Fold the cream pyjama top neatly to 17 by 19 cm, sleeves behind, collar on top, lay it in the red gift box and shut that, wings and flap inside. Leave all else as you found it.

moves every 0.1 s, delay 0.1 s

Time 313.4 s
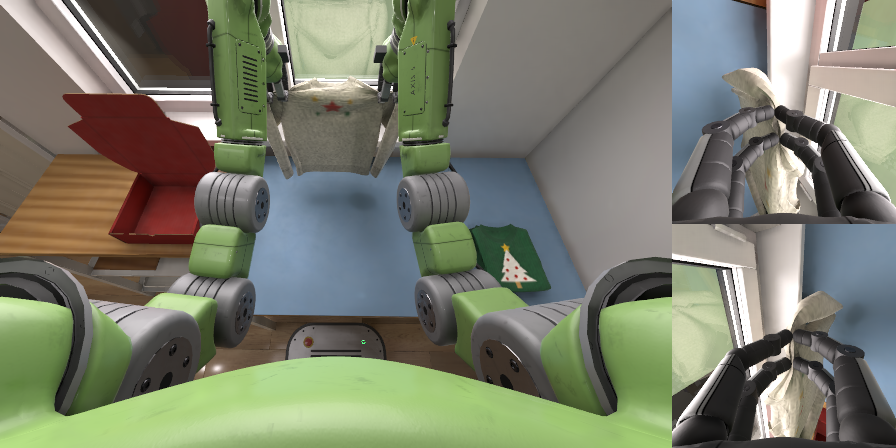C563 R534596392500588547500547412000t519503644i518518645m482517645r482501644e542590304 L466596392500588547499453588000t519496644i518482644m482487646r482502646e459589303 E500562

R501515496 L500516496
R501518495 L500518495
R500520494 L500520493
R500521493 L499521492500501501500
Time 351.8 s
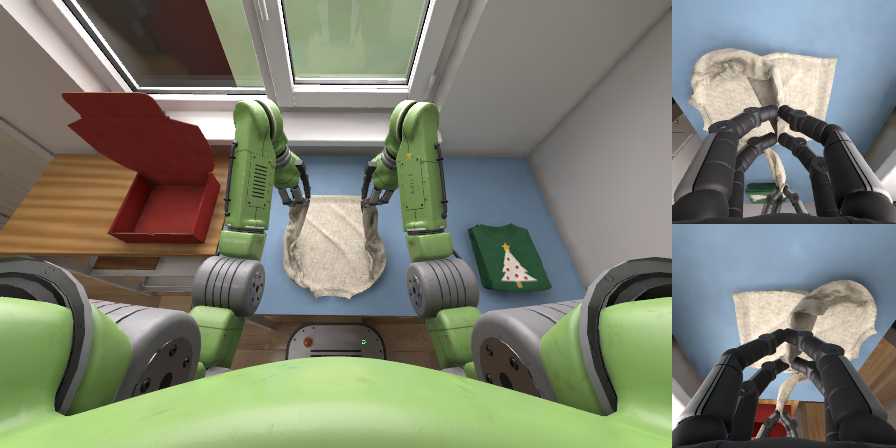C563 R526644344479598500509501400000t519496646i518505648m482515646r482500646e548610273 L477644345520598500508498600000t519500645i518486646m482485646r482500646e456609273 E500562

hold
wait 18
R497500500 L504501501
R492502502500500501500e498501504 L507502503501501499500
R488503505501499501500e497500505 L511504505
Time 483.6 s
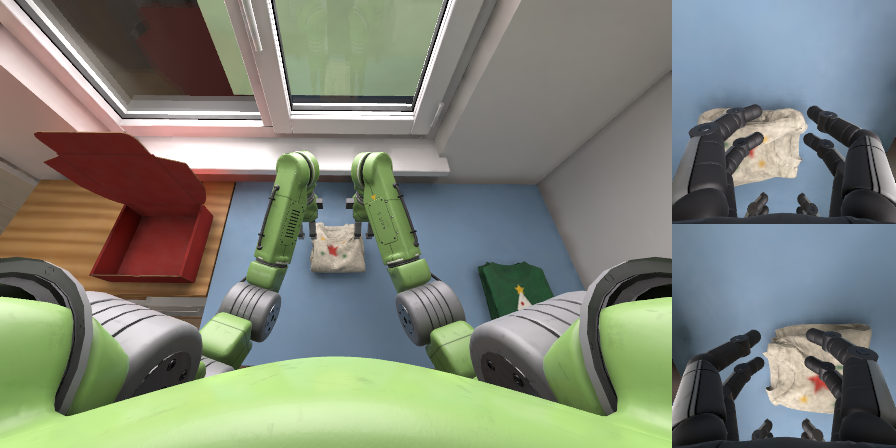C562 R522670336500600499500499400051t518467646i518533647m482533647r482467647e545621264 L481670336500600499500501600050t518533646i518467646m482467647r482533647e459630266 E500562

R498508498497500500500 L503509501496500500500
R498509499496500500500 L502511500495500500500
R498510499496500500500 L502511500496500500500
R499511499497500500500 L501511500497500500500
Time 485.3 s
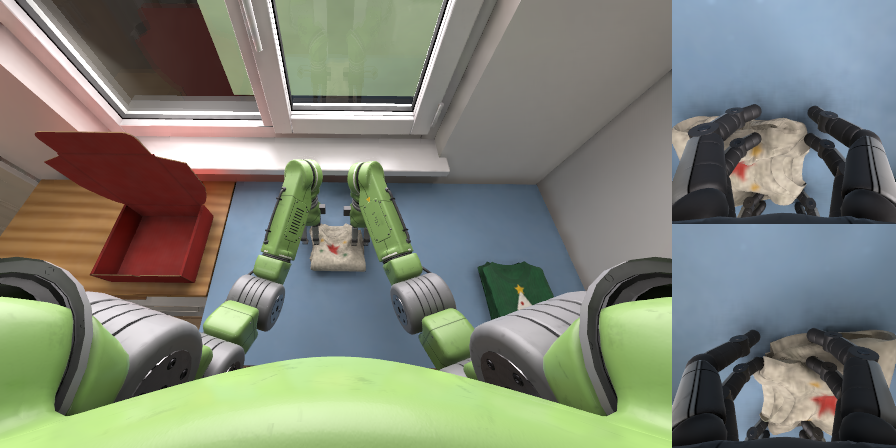C562 R521684336500599490500490401051t518466646i518534647m482535646r482466647e543625269 L482683337501599489500511599051t518534646i518467646m482465646r482533647e461633271 E500562

hold
Rm500498501 Lm500503502
hold
hold
Rm500499500
hold
Lm500503501
hold
Lm500504501
Rm500498500
hold
hold
hold
hold
Lm500505501
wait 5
Lm500505501
hold
Rt500504501i500495500m500494500r500505500 Lt500495500i500505500m500502500r500495500
Rm500495500 L500503498m500501500
Rt500505500i500495500m500495500r500505500 Lt500495500r500495500
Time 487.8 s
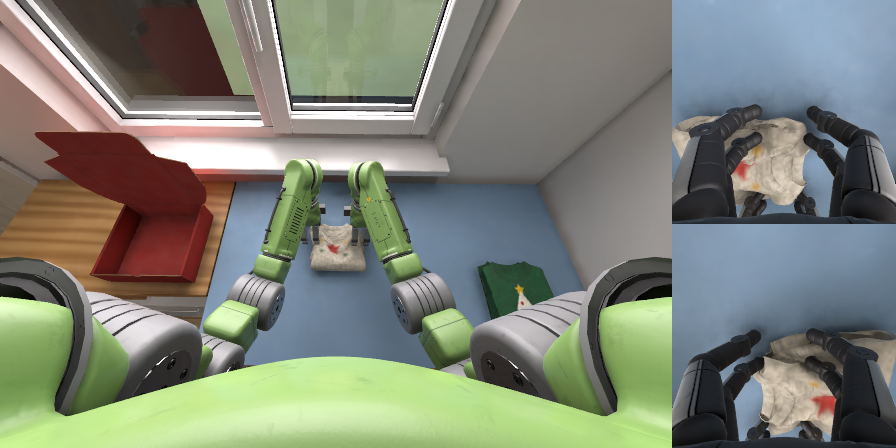C562 R521684336500599489500489401047t518468647i518532647m482533647r482468647e543625270 L482683337501599489500511599047t518531647i518469646m482466646r482531647e461633271 E500562

Rt500506500i500494500m500495500r500506500 L500502498t500495500i500505500m500500501r500495500
Rt500506500i500494500r500506500 Lt500495500i500505500r500495500
Rt500506500i500494500r500506500 Lt500495500i500505500m500500501r500495500
Rt500506500i500494500m500495500r500506500 Lt500495500i500505500r500495500
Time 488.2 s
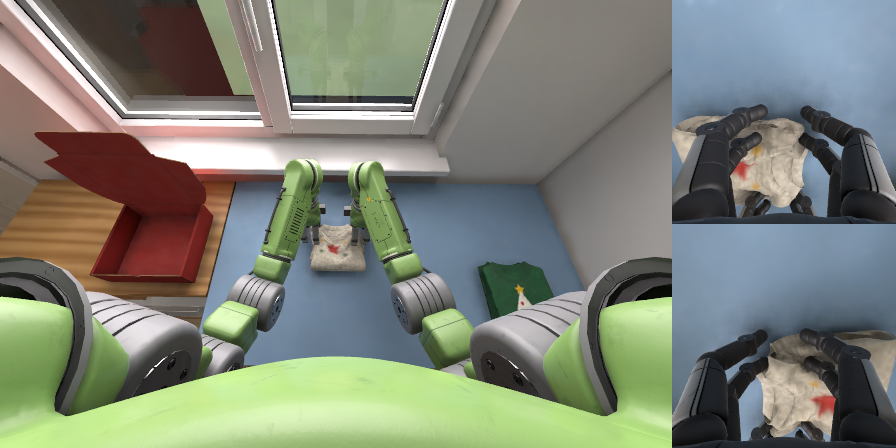C562 R521684336500599489500489401033t518475647i518525647m482532647r482474647e543624269 L482683337501599489500511599034t518525647i518475646m482465646r482525647e461633271 E500562

Rt500506500i500494500m500494500r500506500 Lt500495500i500504500r500495500
Rt500506500i500494500r500506500 Lt500495500i500504500r500495500
Rt500506500i500494500r500506500 Lt500495500i500504500r500495500
Rt500506500i500494500m500494500r500507500 Lt500495500i500504500r500495500
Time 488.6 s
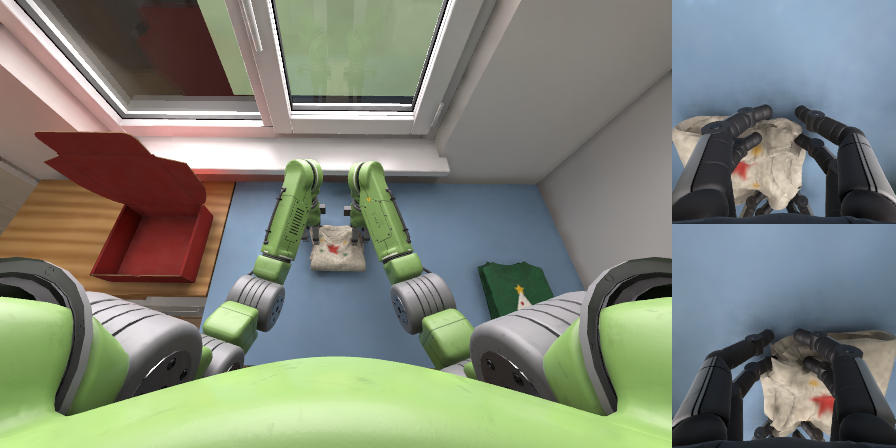C562 R521684336500599489500489401019t518483647i518518647m482531647r482480647e543624269 L482683337500599489500511599023t518518646i518480646m482465646r482520647e461633271 E500562

Rt500506500i500494500r500507500 Lt500495500i500504500r500495500
Rt500506500i500494500m500499500r500507499 Lt500495500i500504500r500494500
Rt500506500i500494500r500508499 Lt500495500i500504500r500494499
Rt500506499i500494499m500499499r500507499 Lt500495500i500504500r500494499
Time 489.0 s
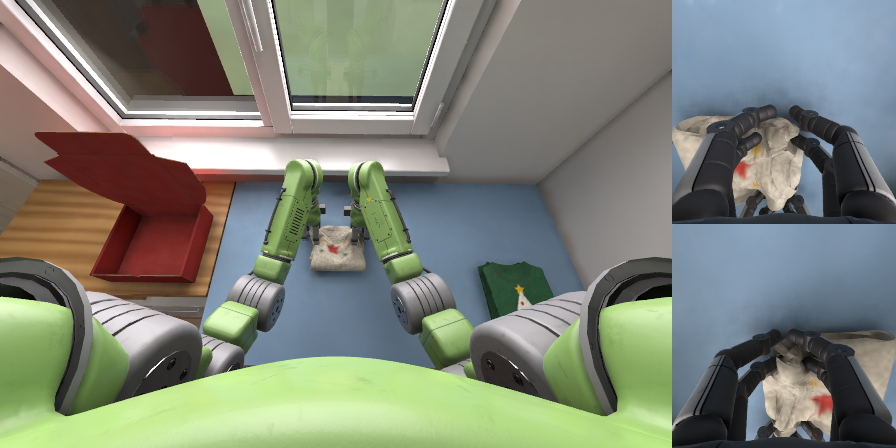C562 R521684336500599489500489401004t518491647i518511647m482531647r482487647e543624269 L482683337500599489500511599012t518512647i518484646m482465646r482515647e461633271 E500562

Rt500506499i500494499r500507499 Lt500495500i500504500r500494500
Rt500505500i500494500m500499500r500506500 Lt500495500i500505500
R500502499t500505500m500499500r500506500 Lt500495500i500505500r500495500
Rt500505499i500492499m500500501r500506499 Lt500495500i500505500r500494500
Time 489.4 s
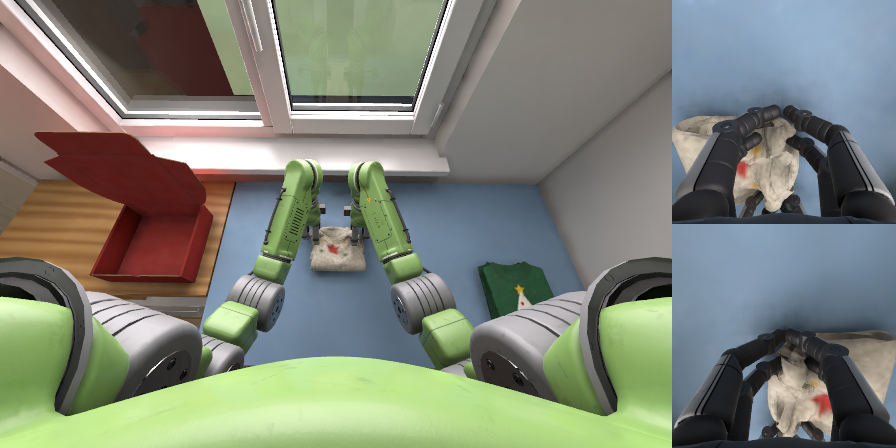C562 R521684336500599489500489401000t518495648i518508648m482532646r482493647e543625269 L482683337500599489500511599000t518506647i518489646m482465646r482509647e461633271 E500562

R500502499t500506497i500491496m500494499r500507497 Lt500495500i500505500r500494500
R500503499t500516491i500477487m500478495r500520489 Li500506500r500494500
Rt500526484i500463475m500463486r500532478 Li500507499r500494499
Rt500532478i500456465m500456479r500535471 Li500509499
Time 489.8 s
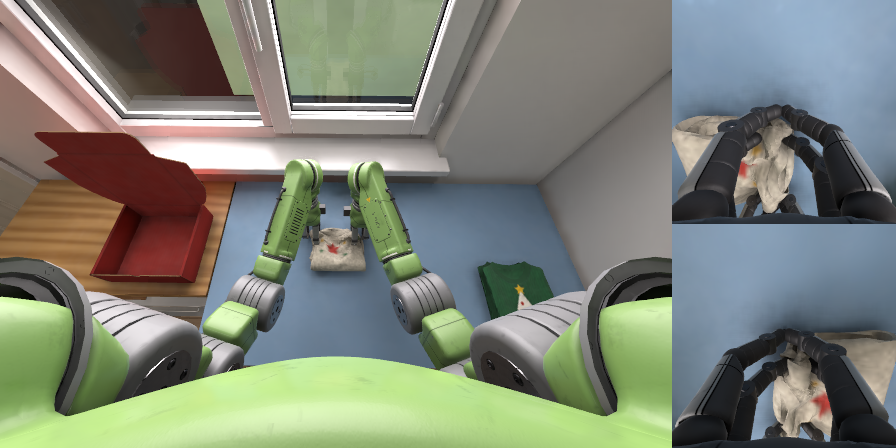C562 R521684336500599489500489401000t518496647i518506648m482528645r482504643e543625269 L482683337500599489500511599000t518503648i518491648m482465646r482504648e461633271 E500562

R501503499i500456465r500530474 L500504499t500494497i500508496m500504500r500494497
Rm500459481r500530475 Lt500484491i500522488m500519496r500481489
Lt500474484i500535476m500535489r500469478
R501503500 Lt500468477i500544465m500544481r500465470
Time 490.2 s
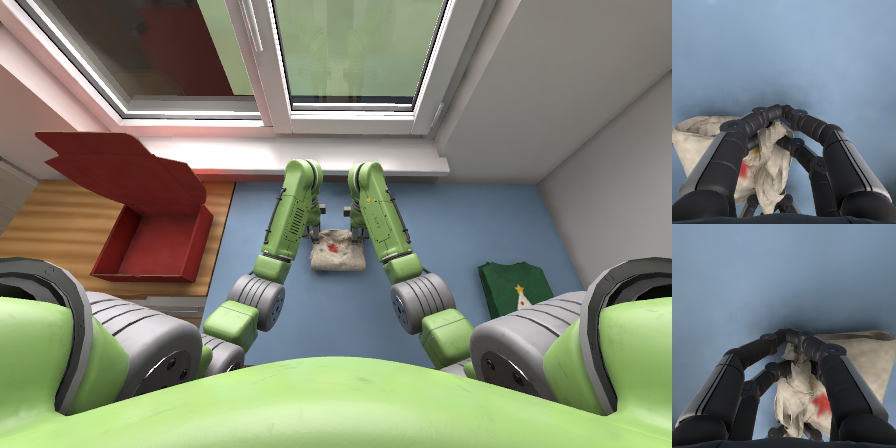C562 R521684336500599489500489401000t518498647i518506648m482526644r482506642e543625269 L482683337501599489500511599000t518502647i518492648m482471645r482494643e461633271 E500562

Li500544466m500539483r500469474
hold
R501504499 L499503499m500538484
hold
R501503500
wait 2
L499504499
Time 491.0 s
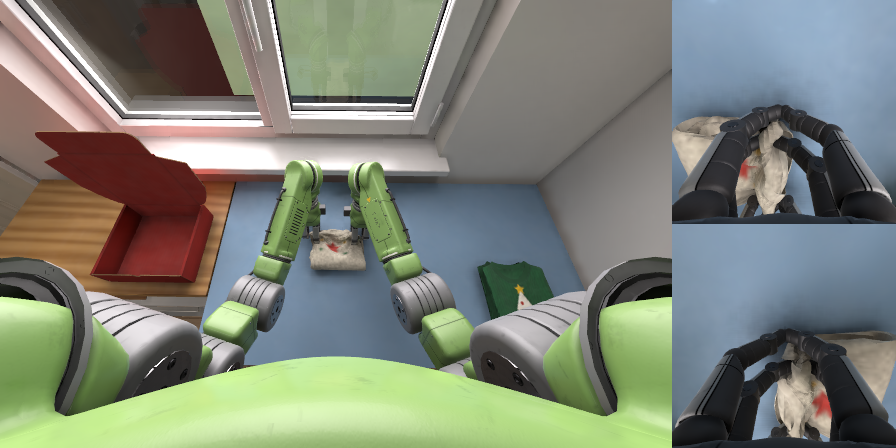C562 R521685336500599489500489401000t518498647i518506648m482527644r482506642e543625270 L482683337501599489500511599000t518501647i518492648m482473644r482493642e461634271 E500562

R501504499
L499503499
hold
L500503499
hold
L499503499
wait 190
R501501499 L499501499
R501499499 L499499498501500501500
R500496498502500499500 L500496497502500501500
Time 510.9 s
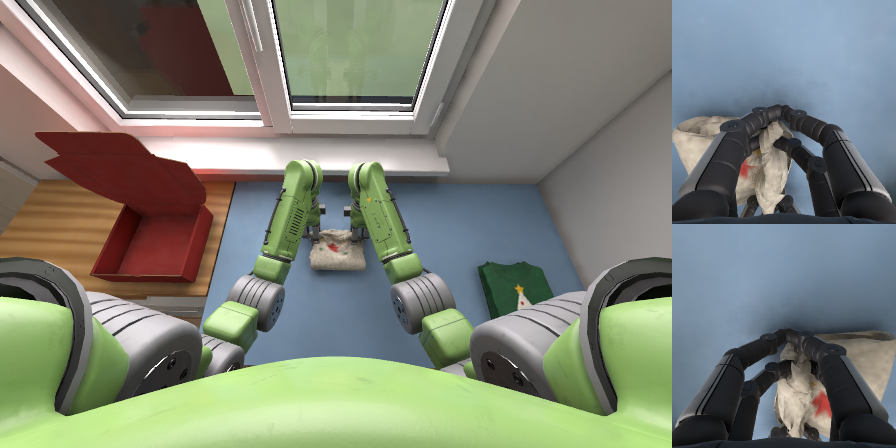C562 R521684336500599489500489401000t518498647i518506648m482526645r482506642e543625269 L482683337501599489500511599000t518501647i518492648m482473644r482493642e460633271 E500562

R500492497 L500493496
R500489497502501500500 L500491496502500501500
R500489497502501500500 L500490496
R500489497502500499500 L500490496502500500500
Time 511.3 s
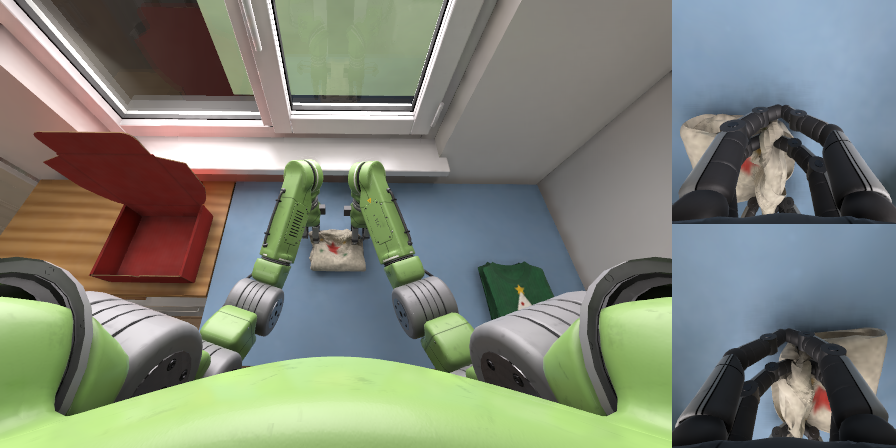C562 R521681335500600491500491400000t518498647i518506648m482526645r482506642e544624267 L482680335500600492500508600000t518501647i518492648m482474644r482493642e460633269 E500562

R500489497502500499500 L500490497502500500500
R500489497502500500500r500530475 L500490497502500500500r500469473
R500490497 L500490497
R500492498501500500500 L501492497501500500500
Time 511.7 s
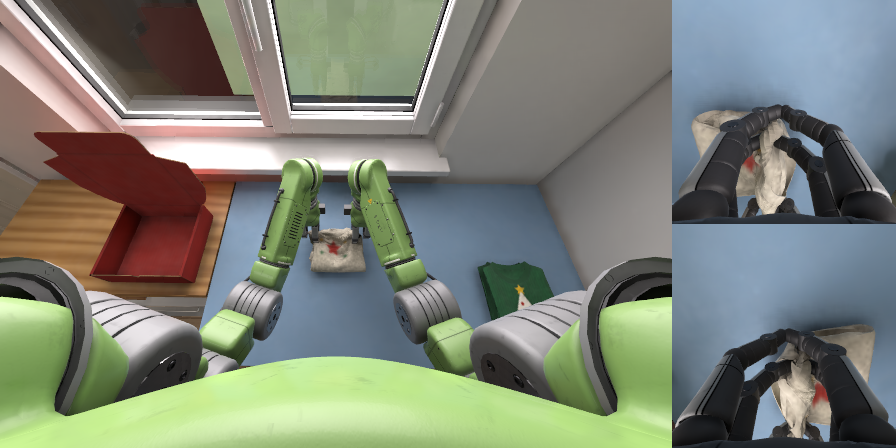C562 R521676334500600494500494400000t518498647i518506648m482526645r482505642e544623265 L482676334500600494500506600000t518501647i518492648m482474644r482493643e460632267 E500562

R500495499 L501495498
R500497499501500500500
L499499499
hold
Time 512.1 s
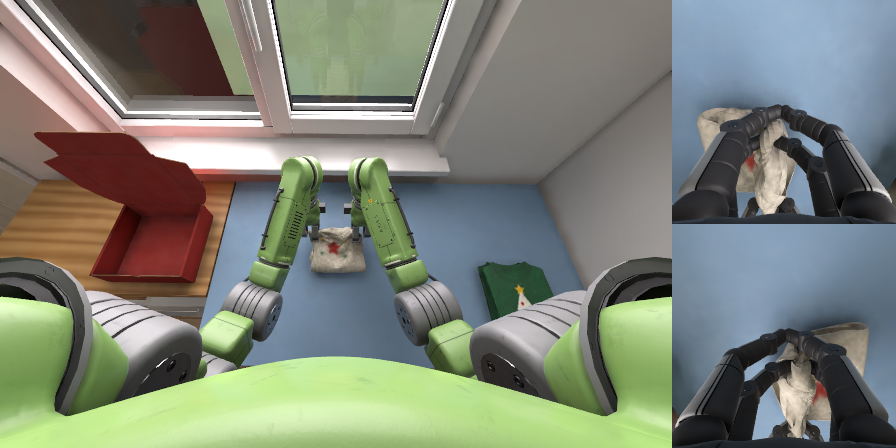C562 R521674334500600495500495400000t518498647i518506648m482526645r482505642e544623264 L482674334500600495500505600000t518501647i518492648m482474644r482493643e460631266 E500562

hold
hold
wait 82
R500497499 L500497498501500501500
R500494498501500500500e500500501 L500495498e500495497
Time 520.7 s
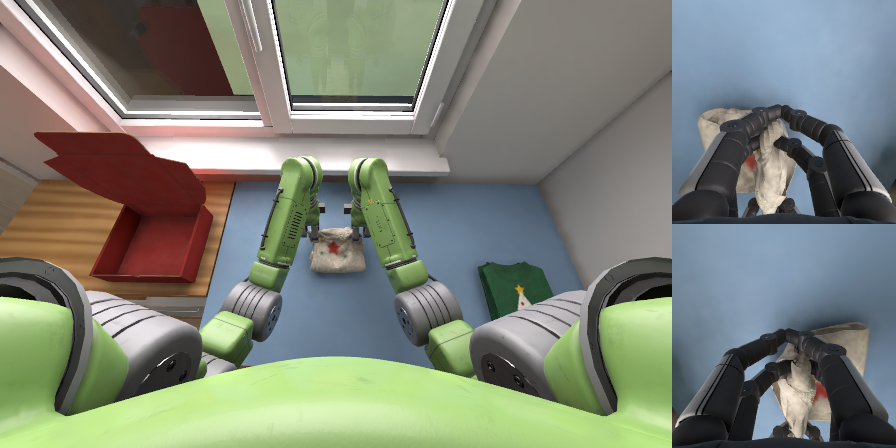C562 R521675334500600495500495400000t518498647i518506648m482526645r482505642e544623264 L482674334500600495500505600000t518501647i518492648m482474644r482493643e460631266 E500562

R500492497502500500500e500502499 L501493497502500500500e499493495
R499490496502500500500 L500491495502500499500
R500489494503500500500 L500488494503500500500
R500486494503500500500 L500487493503500500500
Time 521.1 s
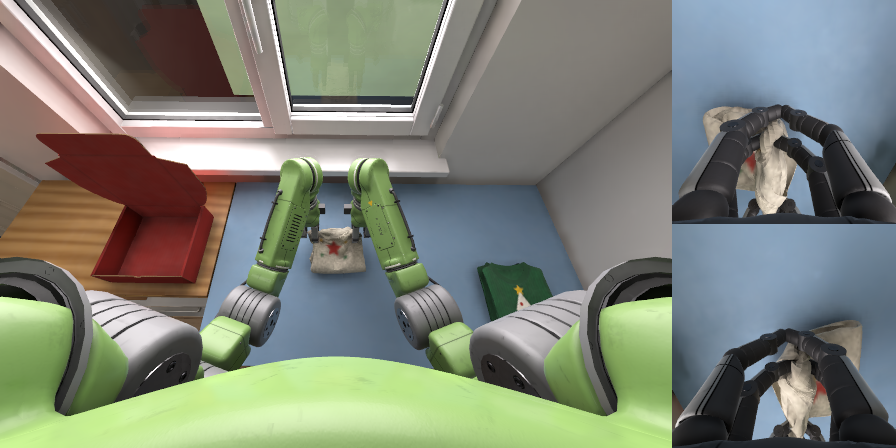C562 R521672333501600498500498400000t518498647i518506648m482526645r482505642e545624263 L482672333500600497499503600000t518501647i518492648m482474644r482493643e459630264 E500562

R500485493503500500500 L500486492503500500500
R500484492503500500500 L500484492504500500500
R500485491503500500500 L500485491504501500500
R500485491504499500500 L500486490504501500500
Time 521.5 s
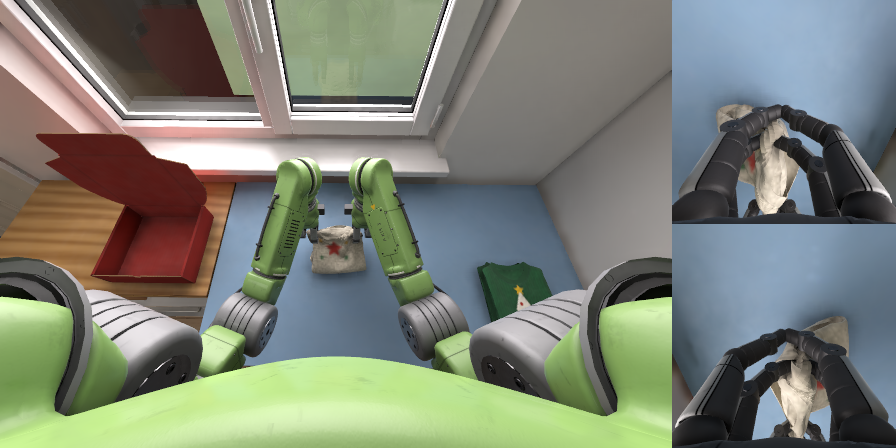C562 R521666330500600502500502400000t518498647i518506648m482526645r482505642e546623259 L482665330499600503500497600000t518501647i518492648m482474644r482493643e458629260 E500562

R500486490504499500500 L500486490504500500500
R500486490503500500500 L500486490503500500500
R500486490503500500500 L500487489503500500500
R500487489504500500500 L500488489503500500500
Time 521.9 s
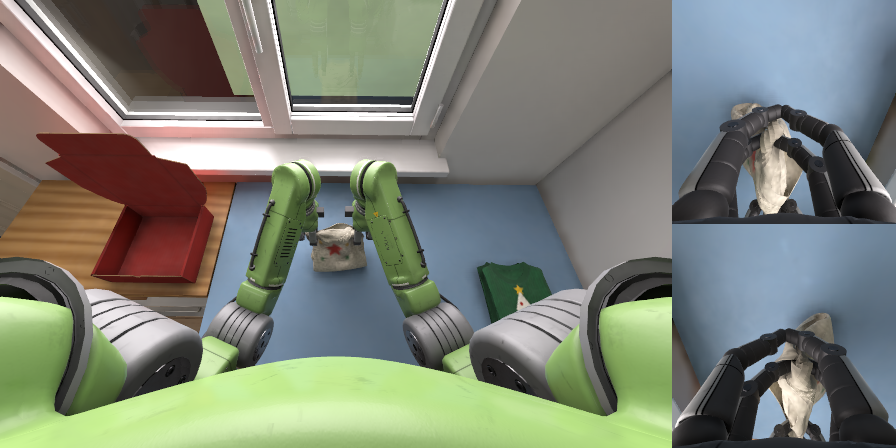C562 R521660326500600508500508400000t518498647i518506648m482526645r482505642e547622254 L482659326500600509500491600000t518501647i518492648m482474644r482493643e457628255 E500562

R500487488504500500500 L501488488503500500500
R500488487503500500500 L500488487504500500500
R500488486503500500500 L500488486504500500500
R499489486503500500500 L500488486503500500500
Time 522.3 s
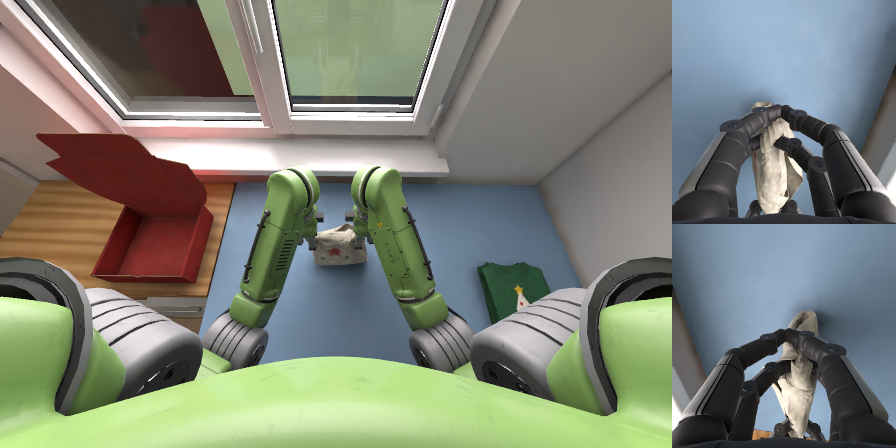C562 R521654321500599514500514401000t518498647i518506648m482525645r482505642e549621248 L482654321500599515500485599000t518501647i518492648m482474644r482493643e455627250 E500562

R500490486503500500500 L500490487503500500500
R500490487503500500500 L500491487503500500500
R500492489503500500500 L500492489503500500500
R500494490502500500500 L500494491502500500500
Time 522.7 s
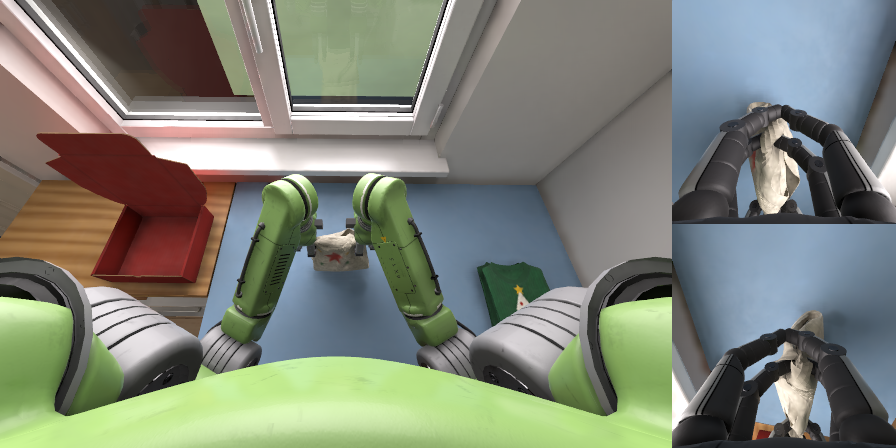C562 R521650316500598519500519402000t518498647i518506648m482525645r482505642e552620243 L482650316500598519500481598000t518501647i518492648m482474644r482494643e453626244 E500562

R500495492501500500500 L500496493
R500497495501500500500 L500496495501500500500
R500499497
L500500498
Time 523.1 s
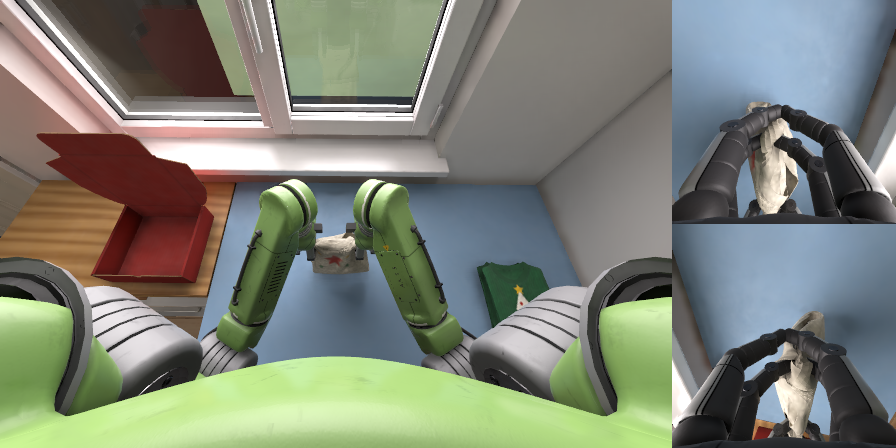C562 R521648314500598521500521402000t518498647i518506648m482525645r482505642e553620240 L482648313500598521500479598000t518501647i518492648m482474644r482494643e451626242 E500562

hold
hold
hold
hold
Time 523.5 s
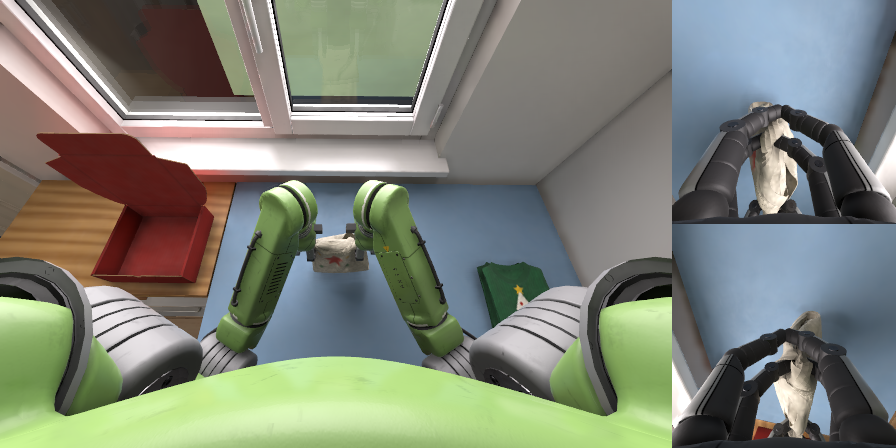C562 R521648313500598520500520402000t518498647i518506648m482525645r482505642e554620239 L482648313500598521500479598000t518501647i518492648m482474644r482494643e451626241 E500562

hold
hold
hold
hold
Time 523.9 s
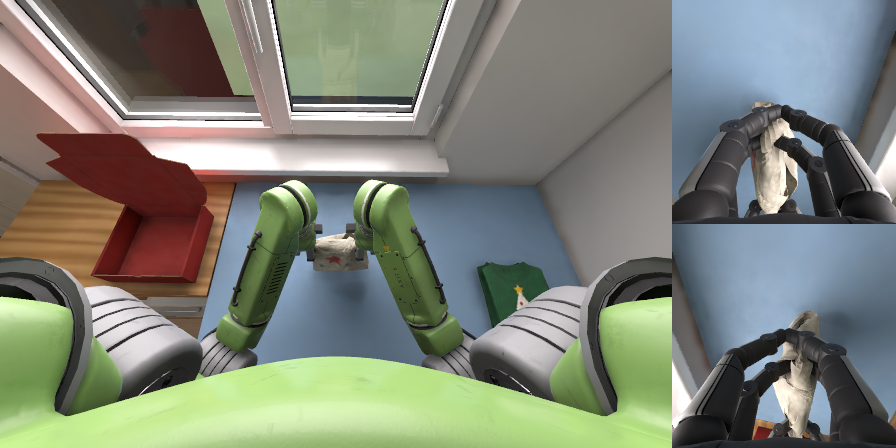C562 R521648313500598520500520402000t518498647i518506648m482525645r482505642e554620239 L482648313500598521500479598000t518501647i518492648m482474644r482494643e451626241 E500562

hold
hold
hold
hold
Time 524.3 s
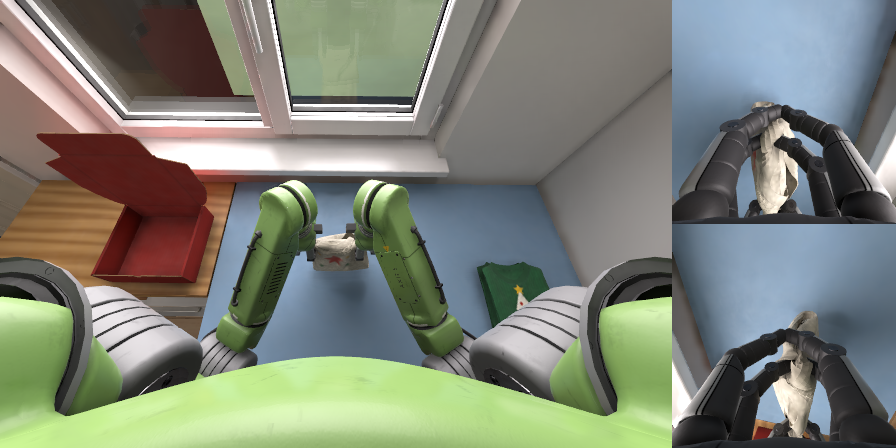C562 R521648313500598520500520402000t518498647i518506648m482525645r482505642e554620239 L482648313500598521500479598000t518501647i518492648m482474644r482494643e451626241 E500562

hold
hold
hold
hold
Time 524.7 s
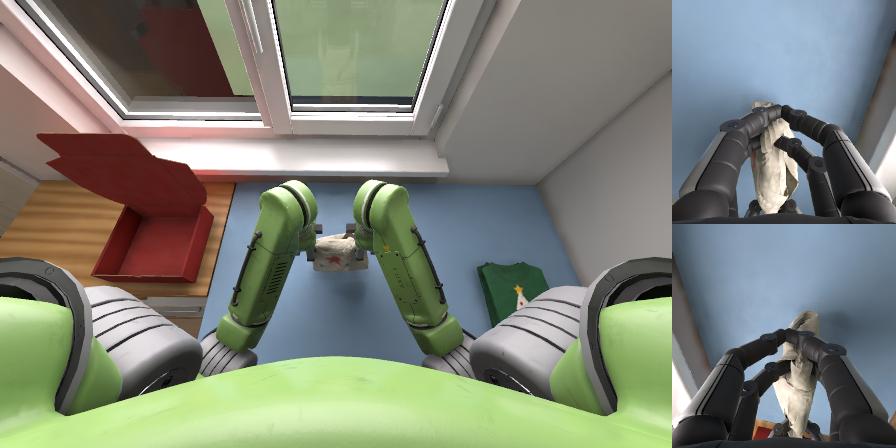C562 R521648313500598520500520402000t518498647i518506648m482525645r482505642e554620239 L482648313500598521500479598000t518501647i518492648m482474644r482494643e451626241 E500562

hold
hold
hold
hold
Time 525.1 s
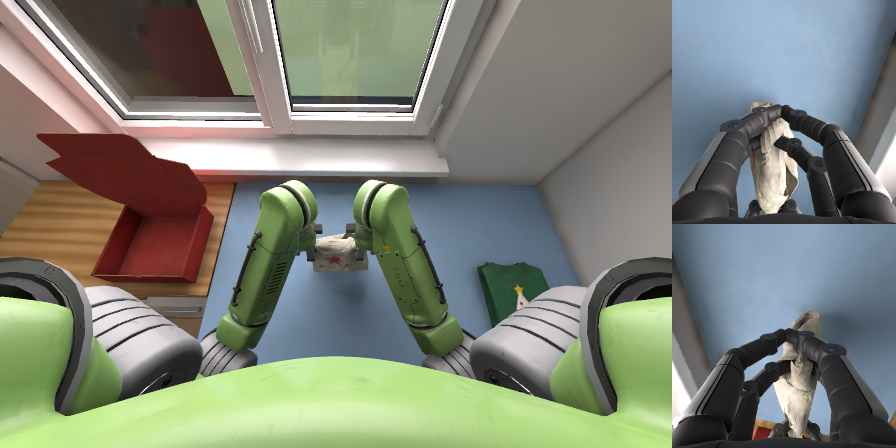C562 R521648313500598520500520402000t518498647i518506648m482525645r482505642e554620239 L482648313500598521500479598000t518501647i518492648m482474644r482494643e451626241 E500562

hold
hold
hold
R500498500 L500498499
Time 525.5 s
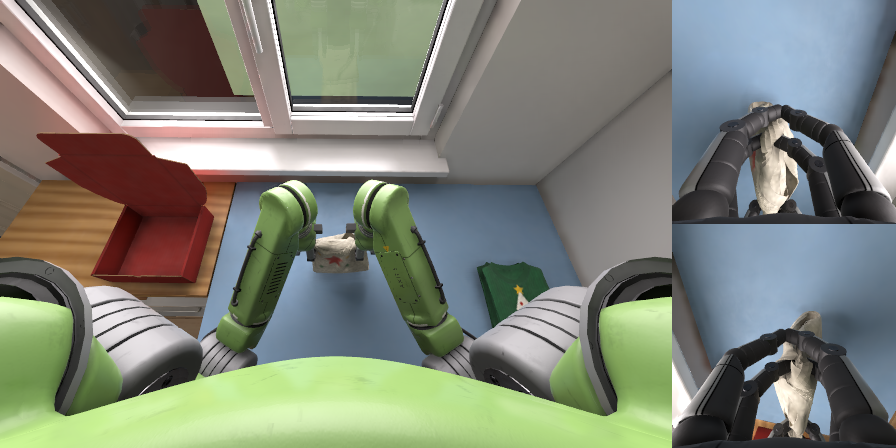C562 R521648313500598520500520402000t518498647i518506648m482525645r482505642e554620239 L482648313500598521500479598000t518501647i518492648m482474644r482494643e451626241 E500562

R500494500e500495500 L500494499e500495500
R500487499e500488499 L500488500e500488500
R500480499e500482500 L500480500e500481500
R500475499e500478500 L500475499e500476501
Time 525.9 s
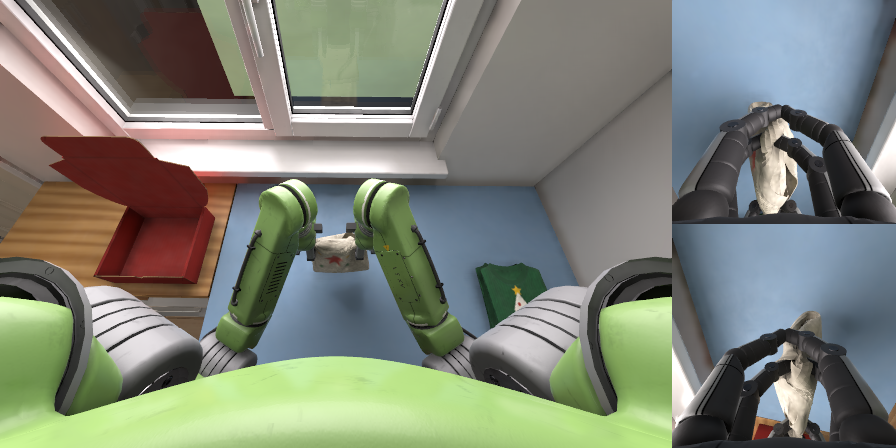C562 R521648313500598520500520402000t518498647i518506648m482525645r482505642e554620239 L482648313500598521500479598000t518501647i518492648m482474644r482494643e451627241 E500562

R500474499e500476500 L500474499e500475500
R500476499e500476500 L500476499e500476500
R500475500e500477500 L500476499e500477500
R500476500e500477500 L500476499e500477500
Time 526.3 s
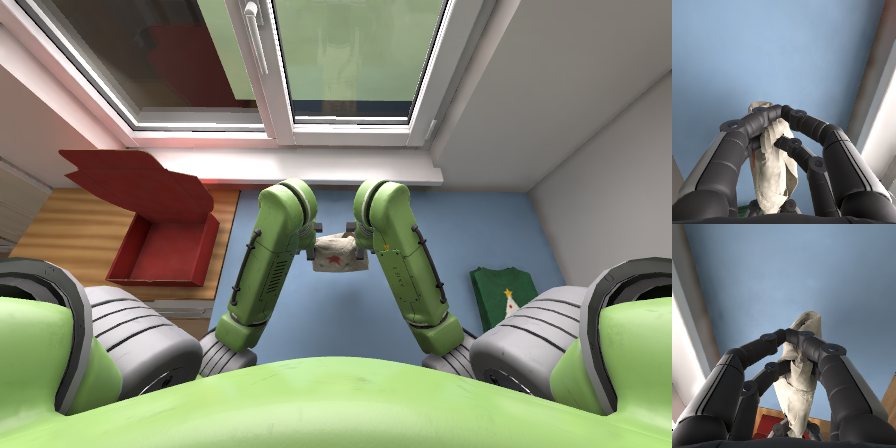C562 R521647313500598520500520402000t518498647i518506648m482525645r482505642e553620240 L482647313500598521500479598000t518501647i518492648m482474644r482494643e451626242 E500562

R500477499e500478499 L500477499e500478500
R500478499e500479499 L500478499e500479500
R500480499e500480499 L500480500e500480500
R500485499e501483499 L500485500e499483499
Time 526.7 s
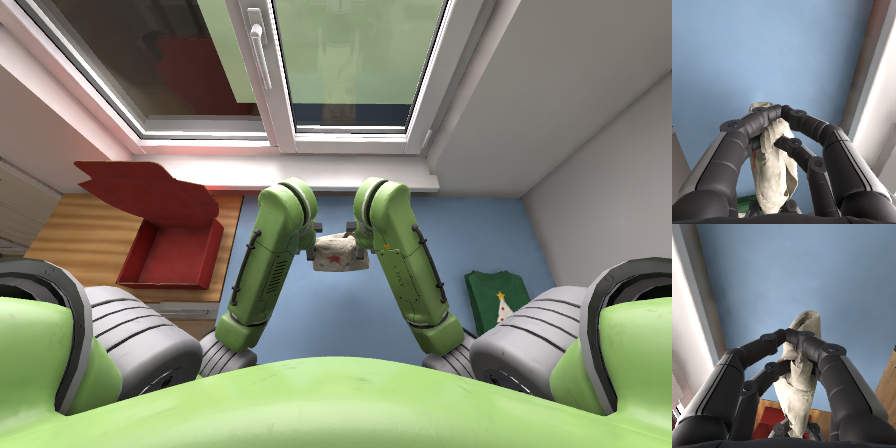C562 R521647313500598520500520402000t518498647i518506648m482525645r482505642e553620240 L482647313500598521500479598000t518501647i518492648m482474644r482494643e451626242 E500562

R500492499e501490498 L500492499e499490499
Le500498500
Re500500500 Le500500500
hold
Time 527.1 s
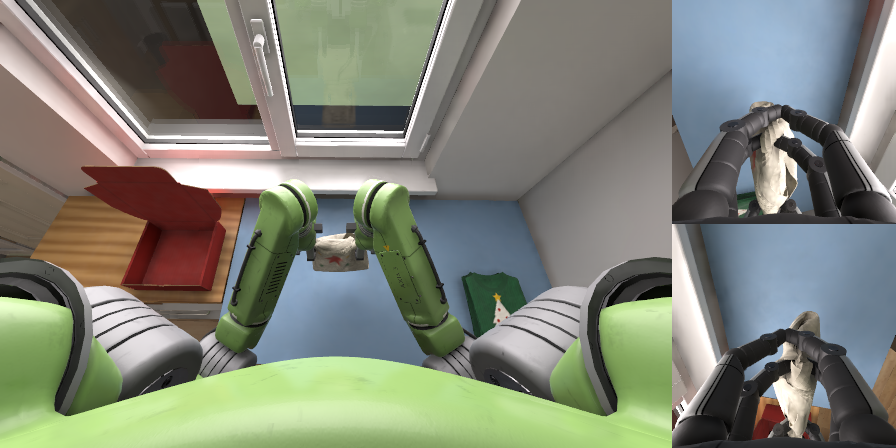C562 R521648313500598520501520402000t518498647i518506648m482525645r482505642e554619239 L482648313500598521500479598000t518501647i518492648m482474644r482494643e451625241 E500562

hold
hold
hold
hold
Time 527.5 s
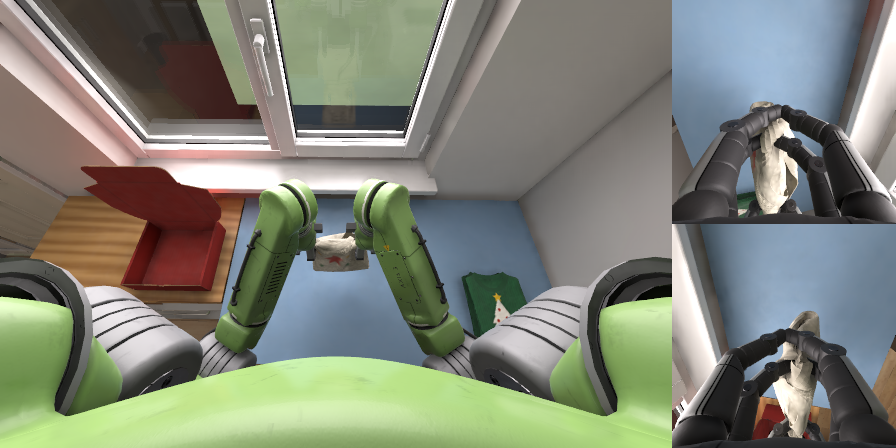C562 R521648313500598520500520402000t518498647i518506648m482525645r482505642e554619239 L483648313500598521500479598000t518501647i518492648m482474644r482494643e451625241 E500562

hold
hold
hold
hold
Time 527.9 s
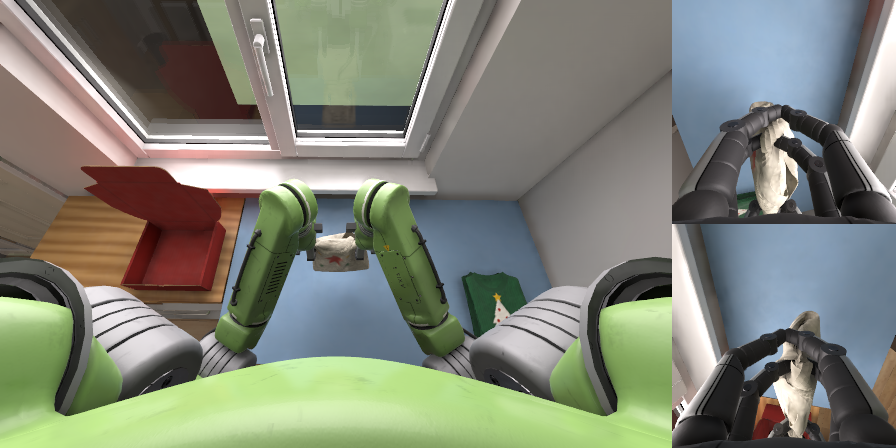C562 R521647313500598520500520402000t518498647i518506648m482525645r482505642e554619239 L482648313500598521500479598000t518501647i518492648m482474644r482494643e451625241 E500562

hold
hold
hold
hold
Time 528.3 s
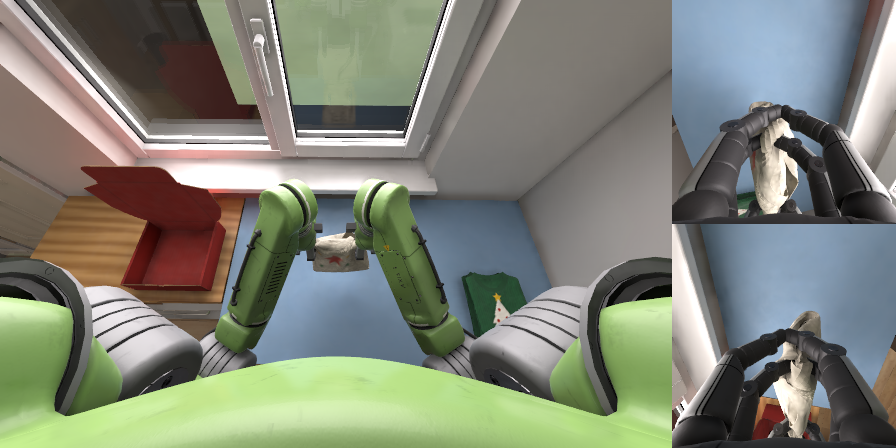C562 R521647313500598520500520402000t518498647i518506648m482525645r482505642e554619239 L483648313500598521500479598000t518501647i518492648m482474644r482494643e451625241 E500562

hold
hold
hold
hold
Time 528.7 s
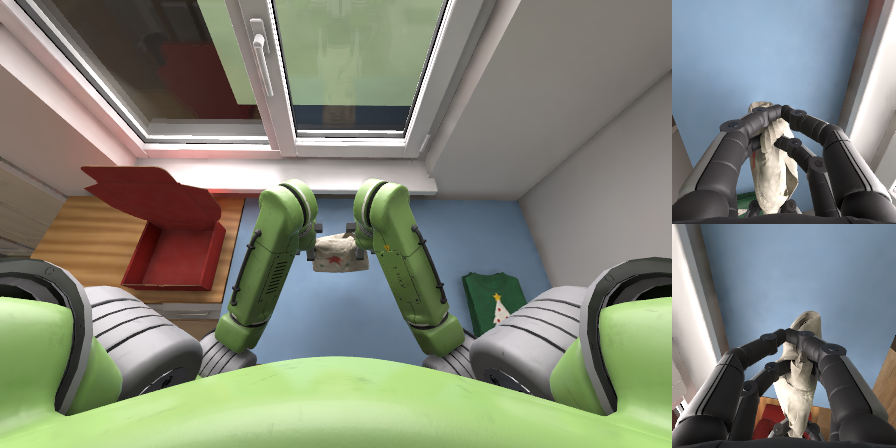C562 R521647313500598520500520402000t518498647i518506648m482525645r482505642e554619239 L482648313500598521500479598000t518501647i518492648m482474644r482494643e451625241 E500562

B493502500
B481506500
R499498497 B468511500
B456515500
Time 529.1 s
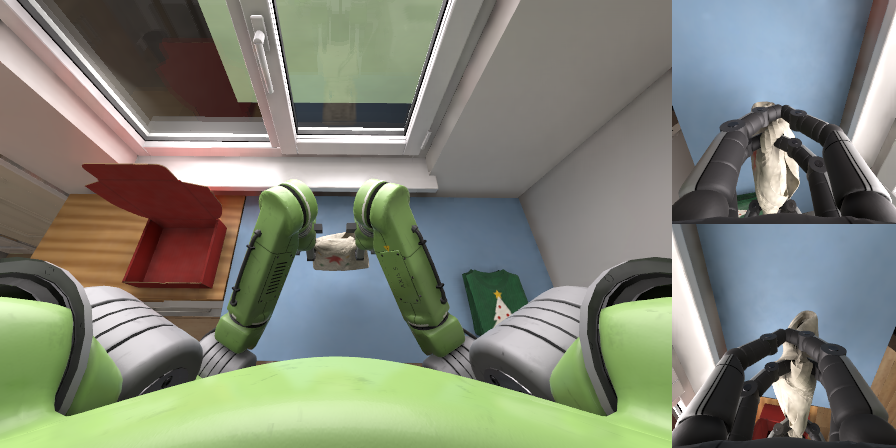C563 R520648312500598520500520402000t518498647i518506648m482525645r482505642e553619238 L482648312499598520500480598000t518501647i518492648m482474644r482494643e451625240 E500562

B448518500
B444520500
B445519500
B450517500
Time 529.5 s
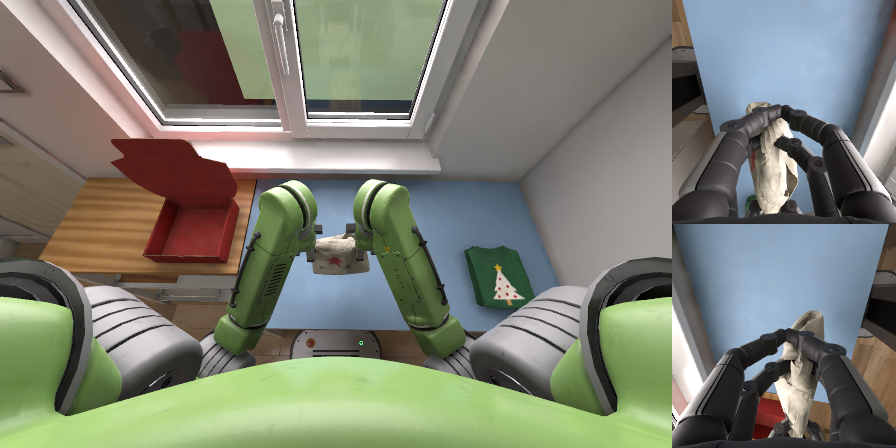C562 R521647313500598521501521402000t518498647i518506648m482525645r482505642e555619243 L483647313500598522500478598000t518501647i518492648m482474644r482494643e452625245 E500562

B459514500
B471510500
B485505500
B496505500
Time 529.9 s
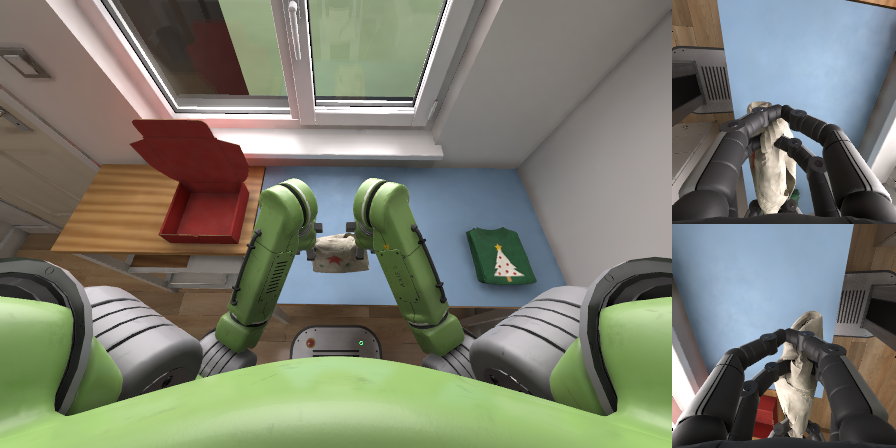C562 R521647315500598521501521402000t518498647i518506648m482525645r482505642e555619243 L483647314500598522500478598000t518501647i518492648m482474644r482494643e452625245 E500562

B501515500
B501529499
B500539499
B499540499
